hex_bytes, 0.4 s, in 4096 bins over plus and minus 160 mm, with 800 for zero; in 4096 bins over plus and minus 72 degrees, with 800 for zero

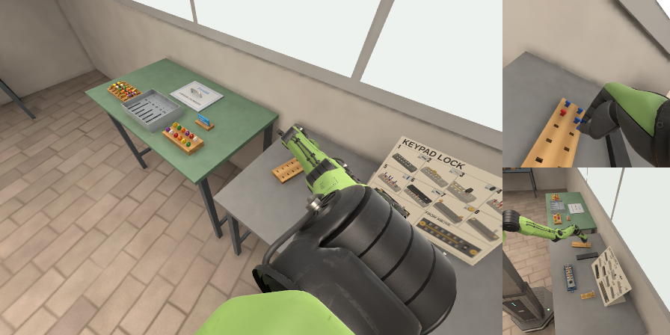R 246 724 634, 6 100 4, 86 -7 50, 0, tips 15 40 124, 16 54 125, 7 44 65, -10 42 58. Base. Head -46 52. Camera 805, 0 78 62, 100 0 0

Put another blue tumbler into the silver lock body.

8088C67AB7B5822777FFF800800800800800800800800800800800800800800800800800
